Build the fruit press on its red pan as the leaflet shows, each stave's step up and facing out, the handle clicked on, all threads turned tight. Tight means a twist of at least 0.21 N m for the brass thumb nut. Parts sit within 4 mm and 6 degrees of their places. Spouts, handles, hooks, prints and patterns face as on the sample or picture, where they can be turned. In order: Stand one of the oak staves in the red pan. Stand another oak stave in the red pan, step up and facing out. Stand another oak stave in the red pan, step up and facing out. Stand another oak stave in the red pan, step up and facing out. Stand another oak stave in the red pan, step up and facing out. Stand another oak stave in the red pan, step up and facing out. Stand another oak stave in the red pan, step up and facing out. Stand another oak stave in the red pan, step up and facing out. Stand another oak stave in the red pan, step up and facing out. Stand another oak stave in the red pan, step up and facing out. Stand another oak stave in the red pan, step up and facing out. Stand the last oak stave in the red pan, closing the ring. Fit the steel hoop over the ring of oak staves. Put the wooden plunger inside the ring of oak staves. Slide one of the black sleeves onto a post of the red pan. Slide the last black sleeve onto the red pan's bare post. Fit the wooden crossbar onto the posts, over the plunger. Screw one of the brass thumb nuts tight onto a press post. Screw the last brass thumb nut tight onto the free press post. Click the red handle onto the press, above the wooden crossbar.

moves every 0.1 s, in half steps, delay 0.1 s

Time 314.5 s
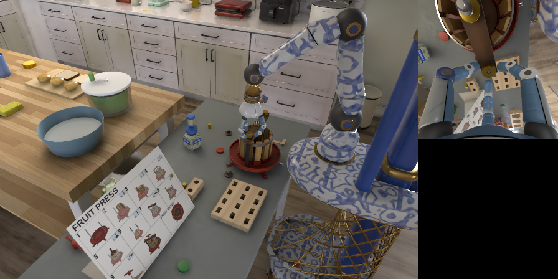C537 R540677491500600500539500408038t500473647i523514646m476514647e609570485

R500502498502386500500
R500502500500400500500t500506500i496497500m505497500
R500502502500422500500t500506500i496497500m505497500
R500502500500454500500t500506500i496497500m505497500
R500500500500482500500t500500499i500499500m505497500
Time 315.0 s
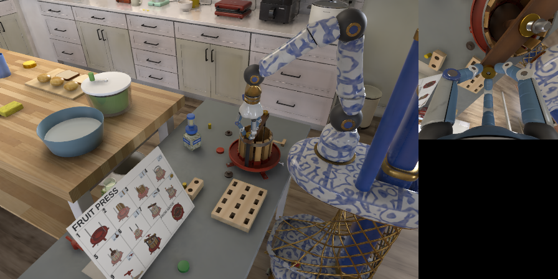C537 R540678491500600500595500470025t500481647i518511647m482510647e608570485

Rt500505497i494497497m506496497
Rt500511495i487493494m512493493
R500500500500504500500t500512495i487493493m513493492
R502500500500526500500
R502500500500554500500
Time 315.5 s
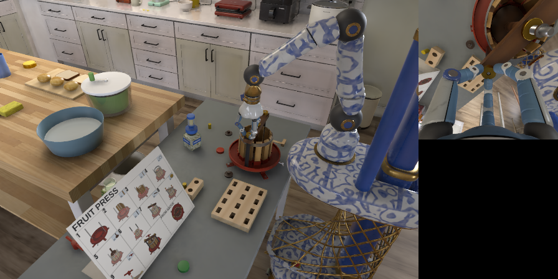C537 R540678491501600500596500471022t500482647i517509646m484510646e608570485

R500500500500584500500
R500500500500604500500t500512495i486494494m513491493
R500500500500614500500t500513494i484493492m515490491
R500498500500616500500t500515493i482492491m516489490
R500498500500616500500
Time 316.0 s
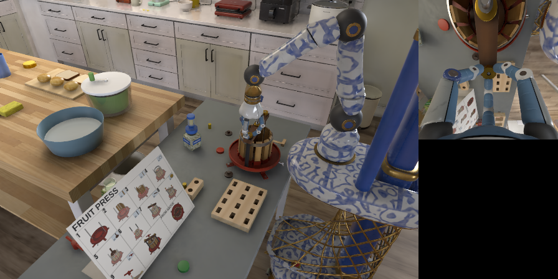C537 R540678492500600500541500409021t500482646i517509646m484510646e608570484

R498500500500618500500
R498500500500618500500
R498498500498616500500
R498498500498616500500
R498500500500618500500
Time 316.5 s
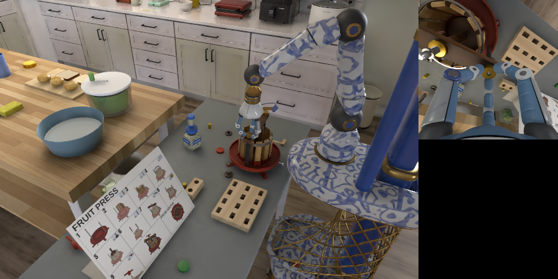C537 R540678492500600500440500420021t500483646i518509646m484510646e608570484

R498500502500618500500
R498498502500616500500i481493491m516488491
R498498502500616500500
R498500502500616500500
R498500502500616500500
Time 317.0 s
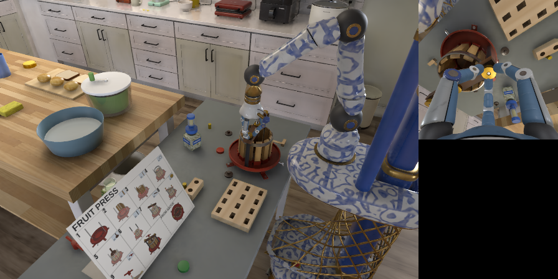C537 R540678491501600500401501513021t500482646i517509646m484510646e608570483

R498498504500618500500
R498498504500618500500
R500500504500618500500
R500500504500616500500
R500500504500616500500
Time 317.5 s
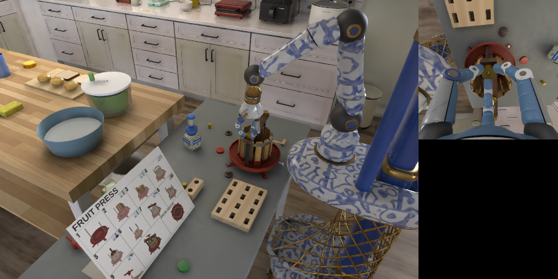C537 R540678491500600500463500593021t500482647i517509646m484509646e608570483

R502500504500618500500i482494491m516488490
R502500502502618500500
R502500502502616498500
R502500502500616498500
R502500502500618500500
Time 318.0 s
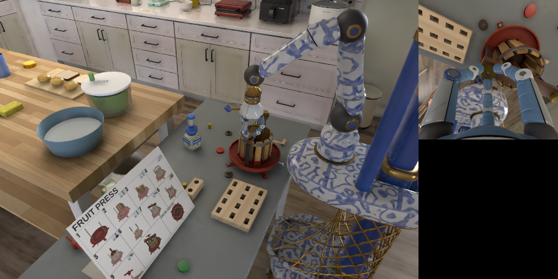C537 R540678491500600500563500578021t500482647i516509646m483509646e608570482

R502498502500616500500t500512494i486495493m514491492e501500490
R502498500500600500500t500505498i495498498m506496498
R502496500500578498500t500499500i501500500m500501500
R502496500500546498500i501500500m499500500
R500498500500518500500t500499500i501501500m499500500
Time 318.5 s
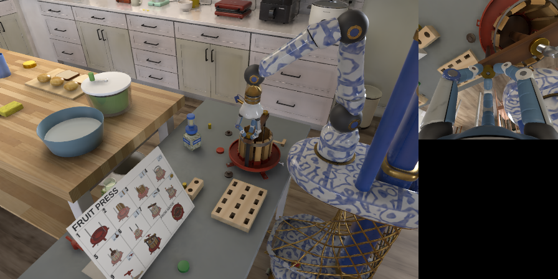C537 R540678491500600500600500501024t500480647i518509646m482510647e608570481

R500498500t500498499i501502499m498501499
Rt500495499i503503499m496502499
Rt500493500i505504500m494503500
R500500500500484500500t500495500m496503500
R500498500500458500500i502502501
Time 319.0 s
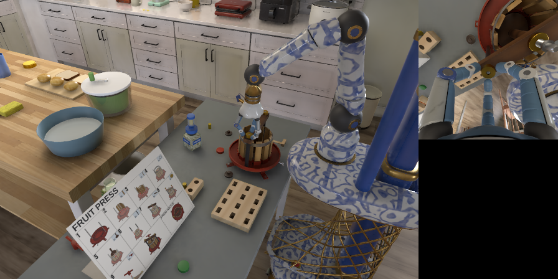C537 R540677491500600500600500499035t500474647i522513646m478512646e608570481

R500498500500428500500
R500498500500402500500
R502500502500388500500
R502500502500384502500
R500500502500384502500
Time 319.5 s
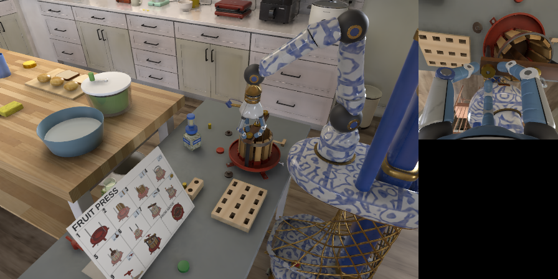C537 R540677491500600500572500570038t500473646i523514647m477514646e608570481

R500500502500384500500
R500500500500384500500
R500500500500384500500
R500498502500384500500
R500500502500382500500
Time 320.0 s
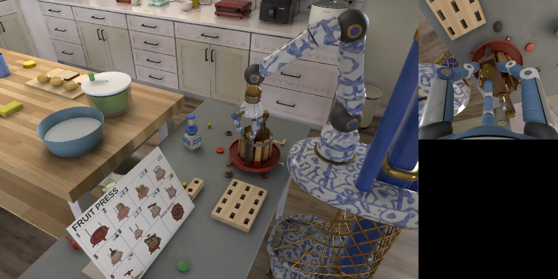C537 R540677492500600500474500597038t500473646i523514647m477514646e608570482

R500500500500382502500
R500500500500384502500
R498498500500384500500
R498500500500384500500
R498500500500384500500
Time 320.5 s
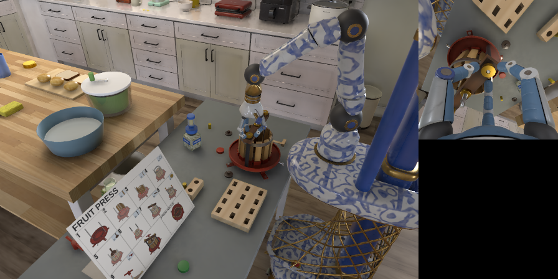C537 R540677492500600500403500524038t500473646i523514647m477514646e609570483

R500500500500384500500
R500500500502384500500
R500500500502382500500
R500498500500382500500
R500498498500384500500
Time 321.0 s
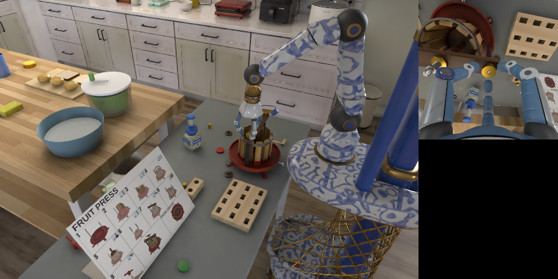C537 R540677492500600500432501427038t500473646i523514647m477514646e608570483

R500500498500384500500
R500500498500384500500
R500500500500384500500
R500500500500384500500
R502502500500384500500t500504500i496497500m504498500
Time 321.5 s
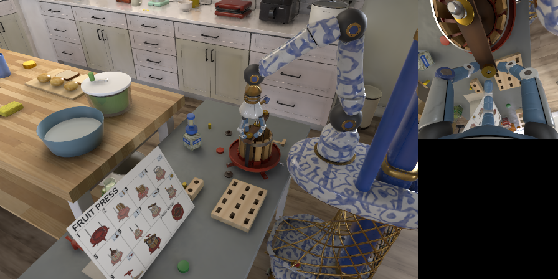C537 R540677491500600500531500405038t500473646i523514647m477514646e608570484

R502502500500384502500
R502502500500392502500t500504500i496497500m504498500
R502502500500412500500t500504500i495497500m504498500
R500502500500440500500t500504500i495497500m504498500
R500500500500472500500t500504500i495497500m504497500
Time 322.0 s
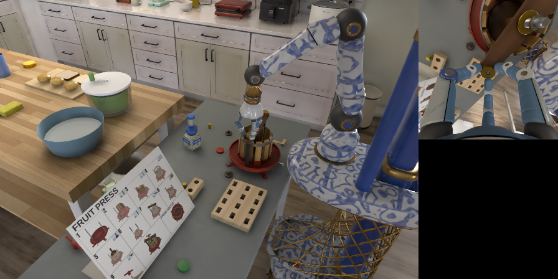C537 R540678491500600500594500467027t500478646i518510647m481511646e608570485

Rt500505500i499499499m501499500
Rt500503499i495497497m504498498
Rt500508496i488493494m511495495
R500500500500516500500t500512494i483489491m516491492
R500500500500542500500t500509495i487491493m512493494
R500500500500572500500t500509496
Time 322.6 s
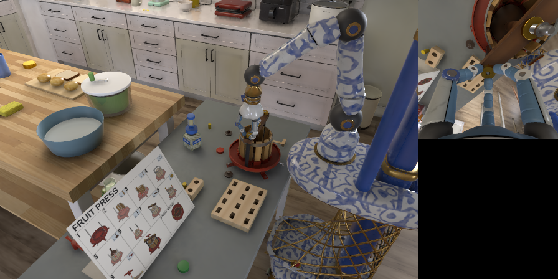C537 R540678491500600500595500470022t500481646i516510647m484510646e608570485

R498500502500598500500
R498498502500612500500t500510496i486492493
R498498502500616500500t500511495i484491492m513492493
R498500502500616500500t500512494i483490490m515490491
R498500502500616500500t500513494i482489490m516490491
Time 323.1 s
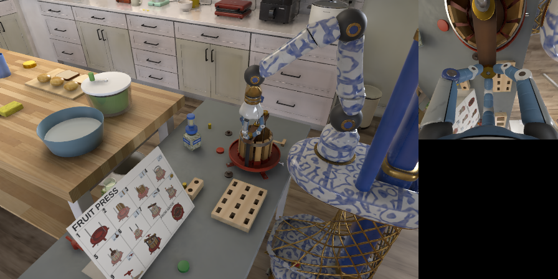C537 R540678491500600500539500408022t500481646i516510647m484510646e608570484

R500498502500618500500
R500498502500618500500
R500500502498616500500
R500498502498616500500
R500498502500616500500
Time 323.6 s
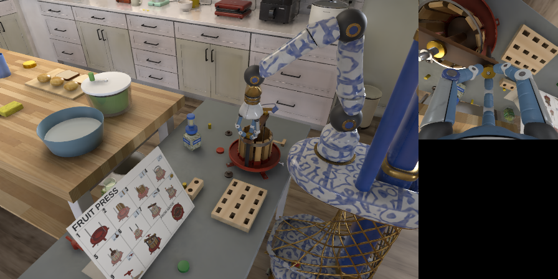C537 R540678491500600500439500421021t500481646i516510647m484510646e608570484

R500500502500618498500
R500498502500618500500
R500498502500616500500
R502500502500616500500
R500500502500616500500m514490492e499500490
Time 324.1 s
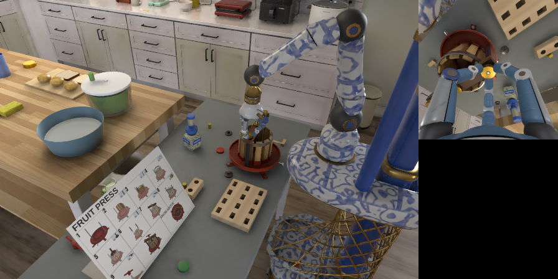C537 R540678492500600500401500515021t500481646i517509647m485510646e608570483

R500498500500618500500
R500498500500618500500
R500500500500616500500
R500500500500616500500
R500498500500618500500
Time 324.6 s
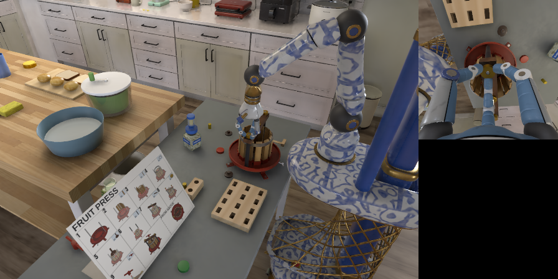C537 R540678492500600500465500594021t500481646i516509647m484509646e608571482

R500500500500618500500
R500500498500616500500
R500498500500616500500
R500500500500616500500
R498500498500616500500
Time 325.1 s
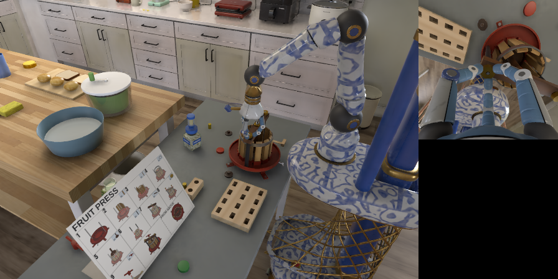C537 R540678492500600500565500576021t500481646i516509646m484509646e608571481

R498498500500608500500t500507497i491495496m508495496
R498496500500590500500t500499500i499500500m500499500
R498496500500560500500i501500500m499500500
R498496500500528500500t500498500i501500500m499500500
Rt500498500i501501499m499500499
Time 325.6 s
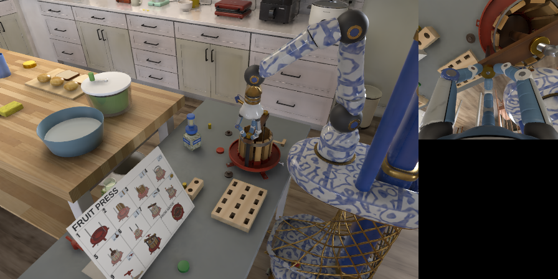C537 R540678491500600500600500501025t500479646i517510647m482511647e608570481

Rt500497500i502501499m498500499
Rt500495500i506504499m495503499
R500500500500494500500m495503500
R502500500500472500500t500497500i504502500
R502498500500442500500
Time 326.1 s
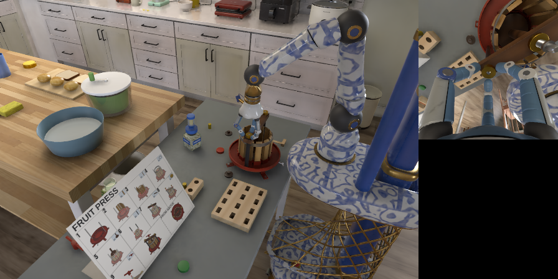C537 R540678491500600500600500499035t500474646i522513646m478513646e608570481

R500498500500414500500
R500500502500394500500
R500500502500386500500
R502500502500384500500
R502498500500384500500
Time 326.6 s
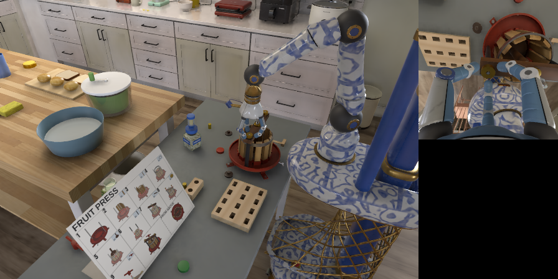C537 R540678491500600500572500570038t500473646i523513646m476514646e608570481

R500500500500384500500
R500500502500384502500
R500500502500382500500
R500498500500382500500
R498500500500384500500
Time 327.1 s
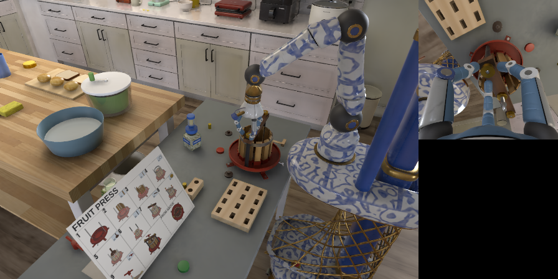C537 R540678492500600501474499596038t500473646i523513646m476514646e608570482

R498500500500384500500
R500500502500384500500
R500500500500384500500
R500500500500384500500
R498500500500382500500
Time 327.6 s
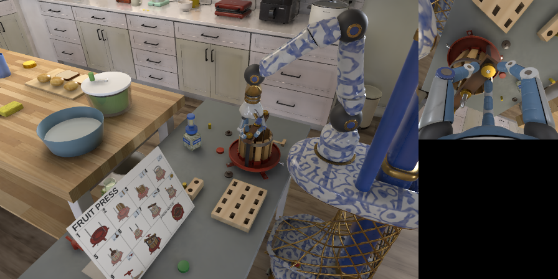C537 R540678492500600500403500524038t500473646i523513646m476514646e608570483

R498498500500382500500
R500498500500384500500
R500500498500384500500
R500500500500384500500
R500500500500384500500
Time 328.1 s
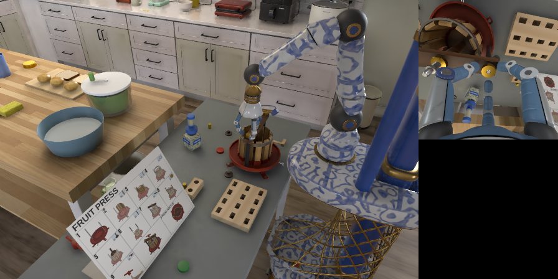C537 R540678492500600500432500427038t500473646i523513646m476514646e608570484

R502498500500384502500
R502500498500384502500
R500500498500384500500
R500502500502384500500t500502500i498499500m501499500
R500502500502382500500t500505500i496498500m503498500
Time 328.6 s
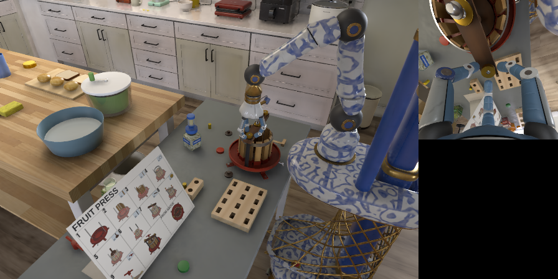C537 R540678491500600500530500405038t500473646i523513646m476514646e608570485

R502502500500386500500
R502502500500402500500t500505500i496498500m503498500
R502502500500424500500t500505500i496498500m503498500
R500500500500456500500t500505500i496498500m503498500
R500500500t500499500i496498500m504498500
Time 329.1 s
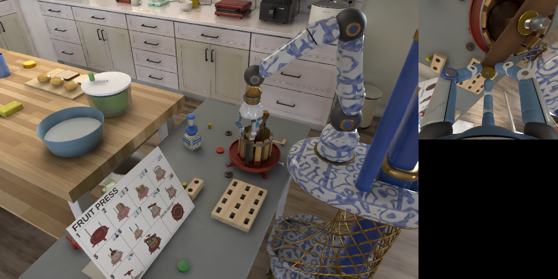C537 R540678491500600500594500467028t500479647i519511646m480512646e608570485

Ri498499500
Rt500501499i500499499m499500500
R500500500500506500500t500509497i493496496m505497497
R500500500500528500500t500514495i486493493m511493494
R498500500500556500500t500516493i482490490m517490491
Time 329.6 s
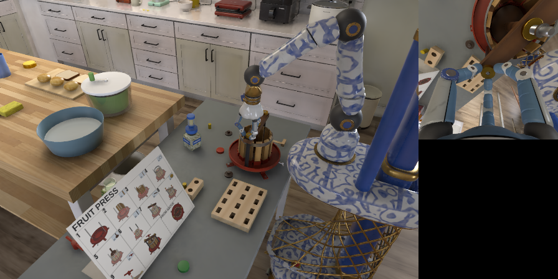C537 R540678491501600500596500472024t500480647i517510646m482510646e608570485

R500500500500586500500
R500500500500606500500t500512495i485493493m513491493
R498500500500616500500t500510496i486495494m510491495
R498500500500618500500t500509496i486496494m508491495e499500490
R498500500500616500500i485497494
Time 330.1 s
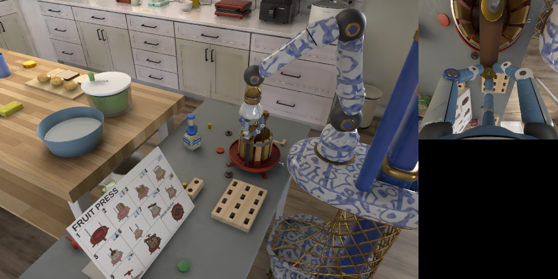C537 R540678491500600500549500413021t500482646i518508646m485511645e608571485

R498500500500616500500t500510496i482497493m509488494
R498500500500618500500t500512494i479498491m510486493
R498500502500614500500t500514494i477498490m510484492
R498500502500586500500m508482492
R500500500500464500500i477498490m506480493
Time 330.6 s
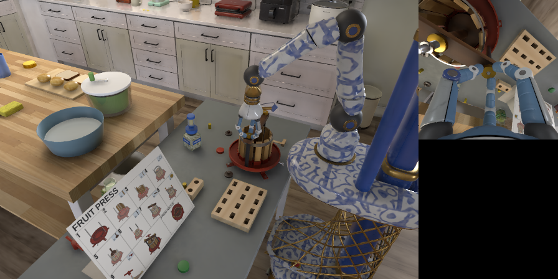C537 R540678491500600500449501414022t500482646i519507646m489514645e608571483

Ri476499490m504479493
hold
Rt501514493i481495490m509482491
hold
R498500502500506500500t501521489i474489484m517478485
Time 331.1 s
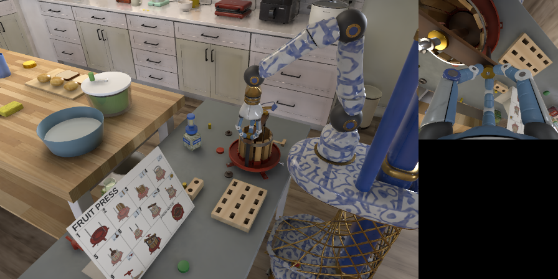C537 R540678491501600500464501407021t500481647i515510646m485511645e608571483

R500500502500514502500t501528483i467484475m526474476
R500500502498520502500t501529482i466484474m526473475
R500500502498524502500t501529482
R500500502500522500500
R500500500500494500500m524471476
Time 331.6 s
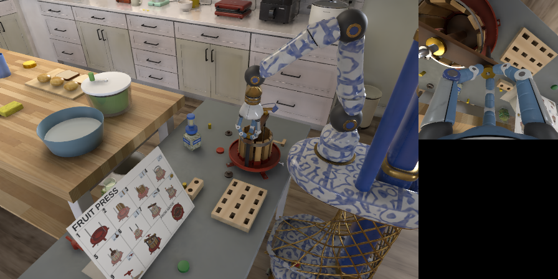C537 R540679491499600500452500412020t500482646i515509646m487512645e608571483

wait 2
Ri466485475m523470476
hold
Rt501520490i476489486m518479485
R500498502t500505498i494497498m504495498
R500496502t500499500i500501500m500501500
Rt500499500i501501500m499500500
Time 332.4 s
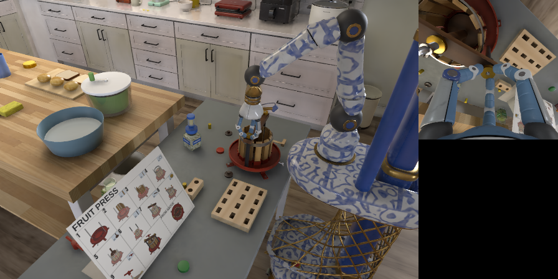C537 R540678491500600500456500410022t500481647i516509647m486513645e608571483

R500498500t500498499m498500499
Rt500498499i501501499m498500499
Rt500493500i505503499m493501500
Ri506504499m492501501
Ri505503500m494500501
Rt500499500
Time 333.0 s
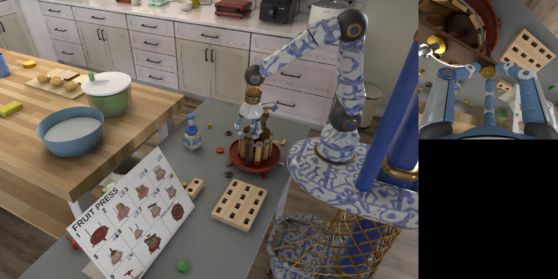C537 R540678491500600500456500410034t500474646i521512646m480514645e609570483

R500492500i501500501m499499501e500492500
R500476500e500476500
R500462500e500462500
R500456500e500456500
R500458500e498456500
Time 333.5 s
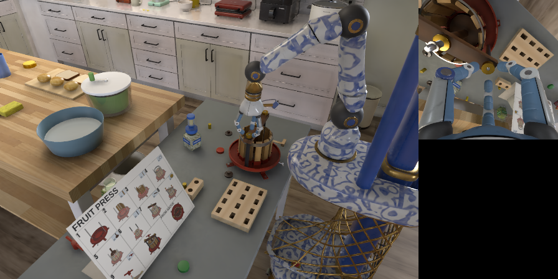C537 R540673491500600500456500410038t500473646i524514647m477514647e609566483

R500470500e498468500
hold
hold
hold
hold
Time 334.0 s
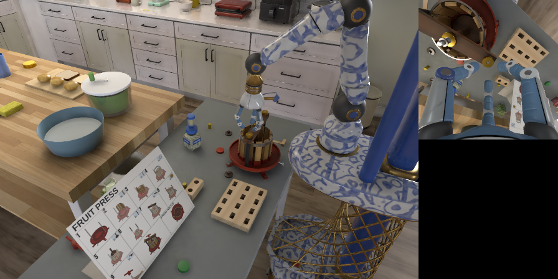C537 R540667491500600500456500410038t500473646i524514647m477514647e608560483

hold
R512494499500510500500t500497500i503502500m497502500
R524488499500518498500
R526486496500520498500t500497500
R520490497500516500500
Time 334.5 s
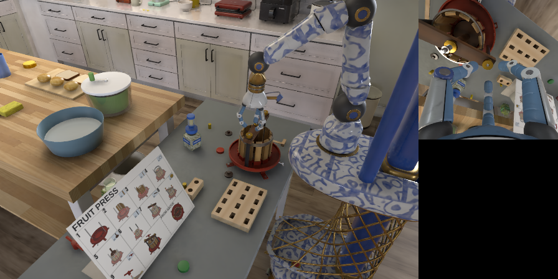C537 R543666491500600500448500414043t500470647i526515647m475515647e611559483

R512494499
hold
R500500500500502498500
hold
R500500500500500500500
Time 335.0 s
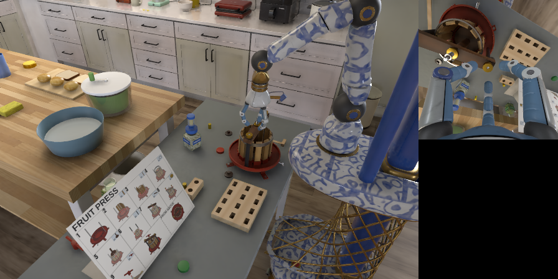C537 R545665491500600500443500418045t500469647i527515647m474515647e614559483

hold
B501503500
B502509500
B504516500
B506522500
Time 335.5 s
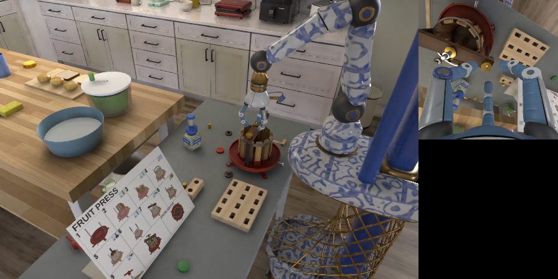C537 R544665489500600500443500418045t500469647i527515647m474515647e613559482

B507528499
B509533499
B510539499
B511544500
B512548500
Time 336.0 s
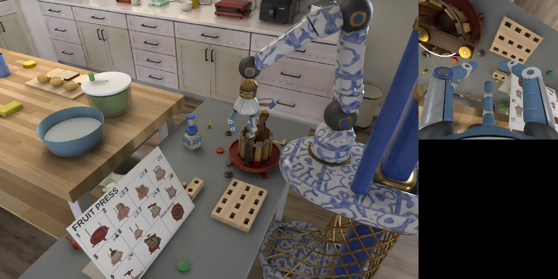C537 R532665476500600500443500418045t500469647i527515647m474515647e602559470

B514552499
B515555499
B515558499
B515560499
B516562499
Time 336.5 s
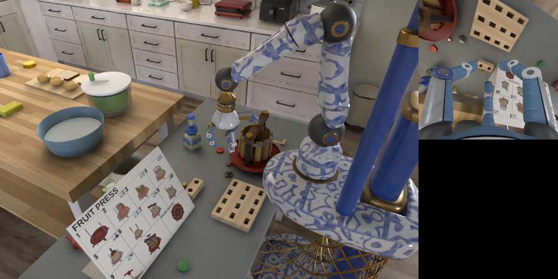C537 R512665455500600500443500418045t500469647i527515647m474515647e583559449

B516562499
B516562499
B516561499
B516560499
B515558499
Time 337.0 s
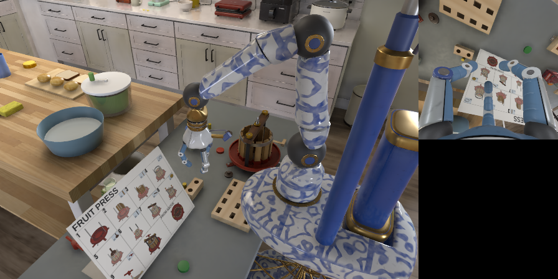C537 R489665430500600500443500418045t500469647i527515647m474515647e560559424

B514555500
B513551500
B512547499
B511543499
B510539499
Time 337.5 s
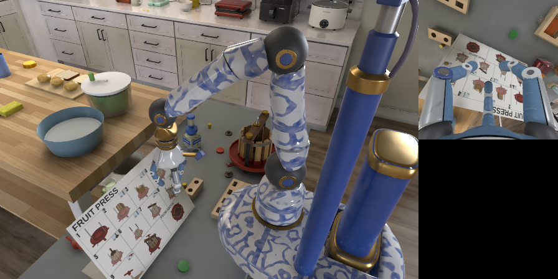C537 R470665409500600500443500418045t500469647i527515647m474515647e540559403

B509533500
B507527500
B505521500
B504515499
B502508500
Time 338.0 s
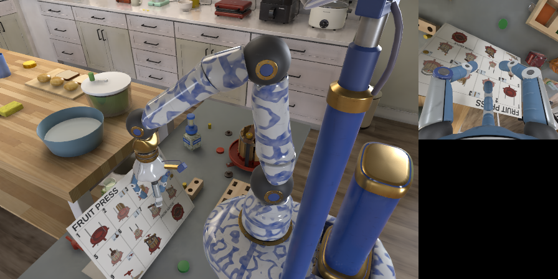C537 R459665398500600500442500418045t500469647i527515647m474515647e529559390

hold
hold
hold
hold
hold
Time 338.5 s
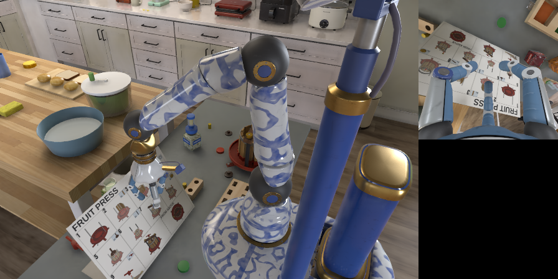C537 R458665397500600500442500418045t500469647i527515647m474515647e527559389

hold
R494476500500498500500
R482456501500492500500
R450458505500478500500
R416474507500462500500
R388488509500450500500
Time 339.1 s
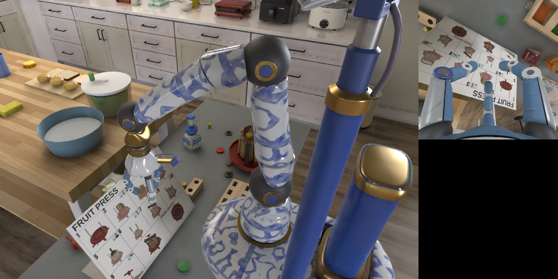C537 R454658398500600500449500414045t500469647i527516647m474515647e526559389

R376492510500444502500
R372494512500442502500
R371496512500442502500
R371496512500442502500
R371500512498444504500
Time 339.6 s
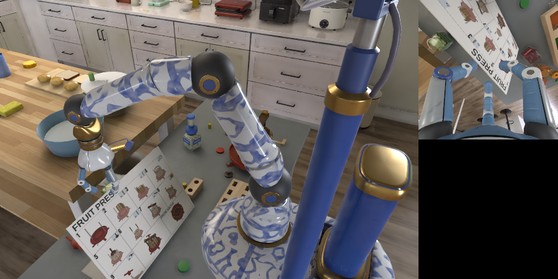C537 R422656400501600500496500400045t500469647i527516647m474515647e499568392

R376514512498446504500
R386536511500450504500
R414574507500464504500
R444606505500480504500
R470622504
